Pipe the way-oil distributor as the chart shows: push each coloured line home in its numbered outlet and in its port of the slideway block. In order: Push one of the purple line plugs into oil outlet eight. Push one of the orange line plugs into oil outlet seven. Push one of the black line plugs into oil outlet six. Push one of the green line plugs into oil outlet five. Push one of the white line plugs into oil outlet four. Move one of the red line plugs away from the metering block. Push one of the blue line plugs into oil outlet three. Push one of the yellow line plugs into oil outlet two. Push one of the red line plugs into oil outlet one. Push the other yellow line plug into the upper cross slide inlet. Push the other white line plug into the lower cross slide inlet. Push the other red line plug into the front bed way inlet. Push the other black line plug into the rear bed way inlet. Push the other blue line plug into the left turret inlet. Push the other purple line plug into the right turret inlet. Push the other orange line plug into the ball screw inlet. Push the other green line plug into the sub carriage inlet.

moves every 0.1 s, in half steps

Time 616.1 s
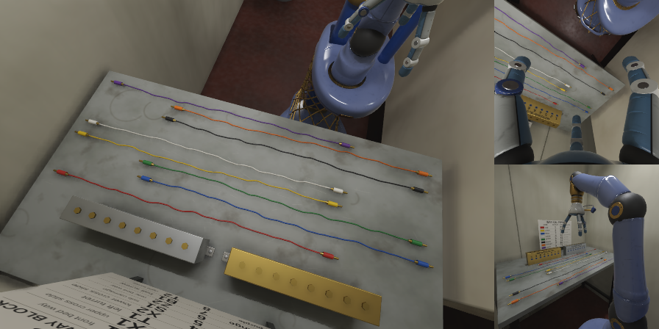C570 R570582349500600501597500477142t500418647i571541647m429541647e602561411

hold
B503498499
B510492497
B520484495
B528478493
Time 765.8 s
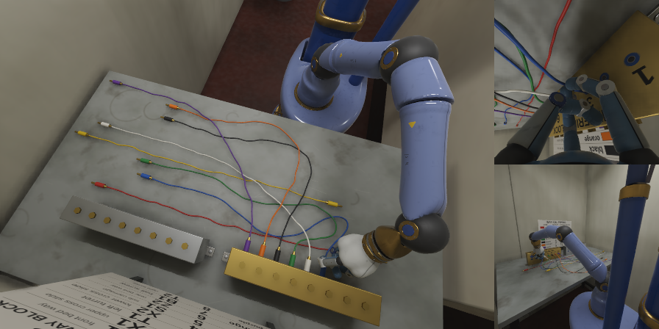C570 R551654240461588472484464408021t500526603i507488637m493487636e581585337

R505502519t500460529i508522493m491523494
R506496522t500463517i514522492m486523493
R507486520i510512497m489515497
R506476518t500488503i504504501m496505501
R504464517i500499504m501499504
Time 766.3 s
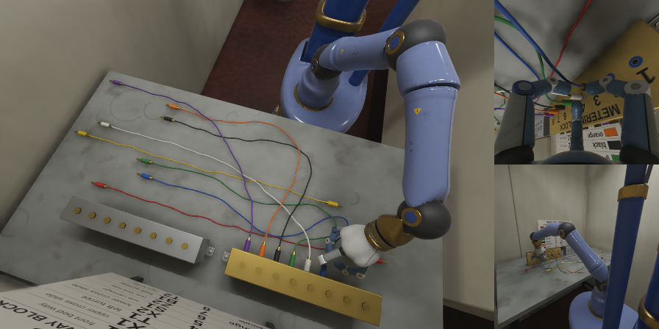C570 R553651245461587471485463408027t500481632i519512630m480512629e582580343

R505458519500498500500i498498503
R508460527501484498500
R511470535500468494500
R511482541499458491500
R511492541499452491500i500499500
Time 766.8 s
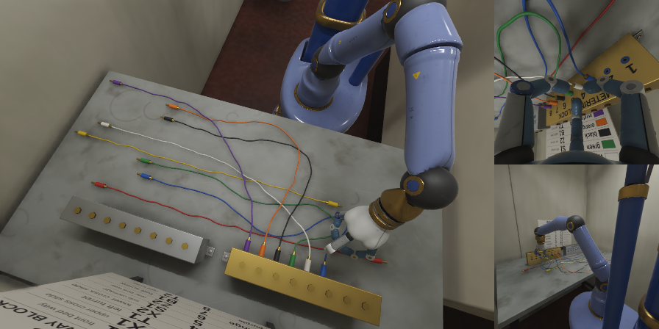C570 R555643252471589463503463407024t500480633i517511633m483510632e578571355

R513500540502450490500
R512508538504450491500
R511512537504448491500
R511514537504450491500
R511516535505450489500
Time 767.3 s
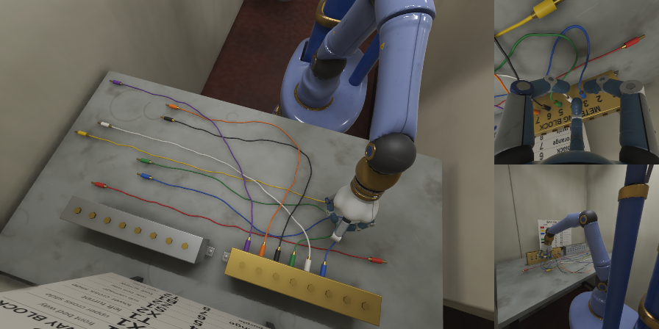C570 R560645263497591458542463417024t500480633i517510633m483510632e569565367

R512518533506448490500
R512522533508448492500
R512524533508448492500
R510524532508448492500
R509526530509448493500
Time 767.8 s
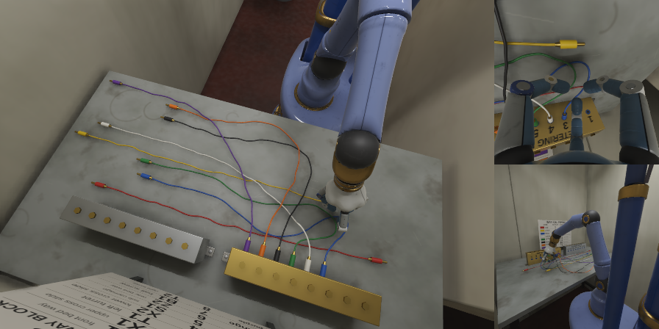C570 R564651272522592468574463444024t500480633i517510633m483510632e564565367

R509528525509452493500
R509528521509454495500
R507526518508460497500
R507522514507468499500e495514472
R504520512505478498500
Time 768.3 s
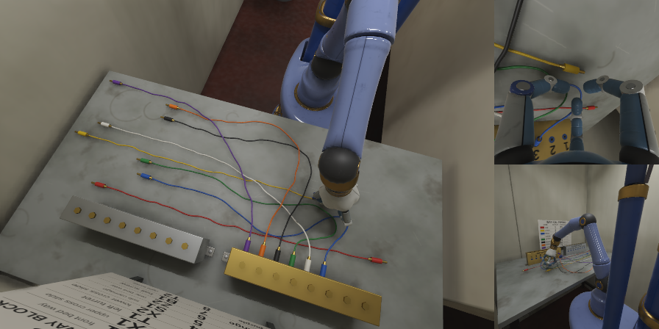C570 R566658278535593487589463474024t500480633i517510633m483510632e560568360

R502516510503486499500
R502510505
R502504501502498501500
hold
R500498500500500500500
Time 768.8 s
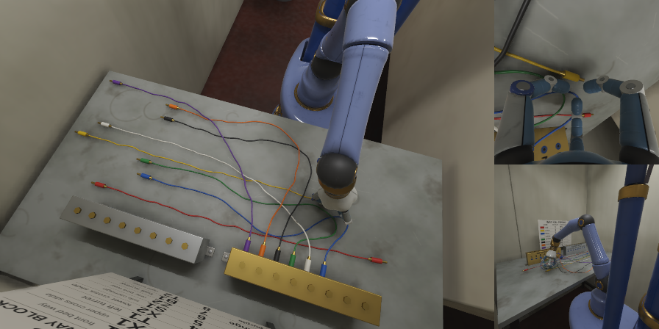C570 R567661280536593491590463479024t500480633i517510633m483510632e559569359

Rt500506503
Rt500512505
Rt500518497
Rt500523486
Rt500522485
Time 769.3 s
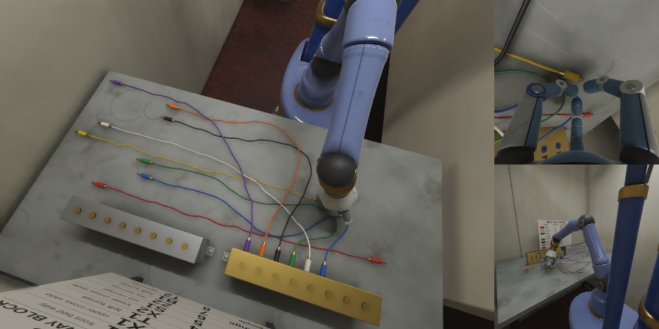C570 R567660280536593490590463479012t500498631i517510633m483510632e559569359

Rt500520483
Rt500518482
Rt500516481
Rt500511486
hold
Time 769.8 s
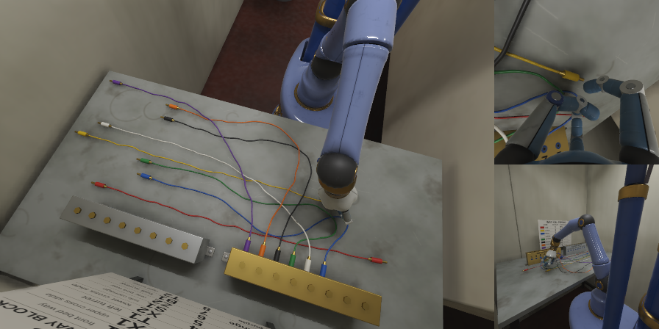C570 R567660280536593490590463479028t500526604i517510633m483510632e559569359

hold
R497502501t500501498
R494506504
R491506505
R492506503500502500500t500500501
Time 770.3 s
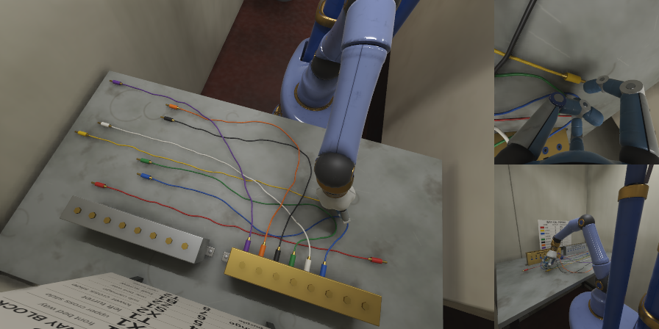C570 R566661280536593490590463479030t500528600i517510633m483510632e559569359

R492508503t500500502
R491508505
R491506505t500499498
R494506504
R494508504503500499500
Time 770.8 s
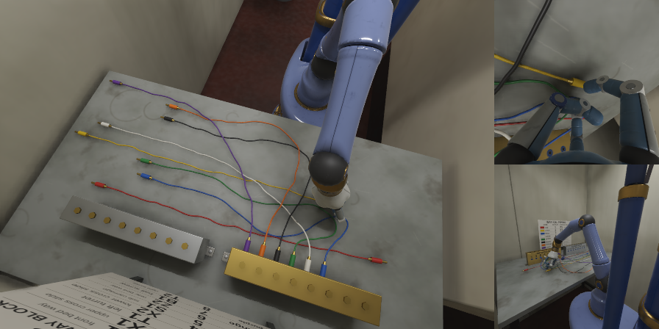C570 R564663281536593490590463478029t500528601i517510633m483510632e558569359

R494508504503502499500t500500499
R494508504
R495510502
R497512501t500500501
R497512501t500500502
